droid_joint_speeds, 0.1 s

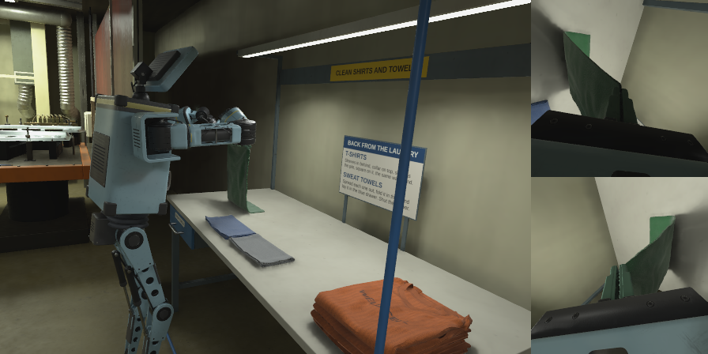R joints 100 16 -83 93 -128 82 171, 570 -7 1175, 70 9 -71, -72 10 -69, 3. L joints 92 52 -71 96 -109 63 -56, 603 257 1176, 66 -26 -71, 71 -10 69, 2. Torso joints 519. Base. Camera -528 -1572 1404, 60 77 -20, 79 -61 6

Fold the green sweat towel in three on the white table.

[-0.34, 0.03, 0.19, 0.33, -0.28, 0.27, 0.11, 0.95, -0.15, 0.22, -0.05, 0.38, -0.11, -0.05, 0.18, 1.00, 0.000, 0.000, 0.000, 0.00]
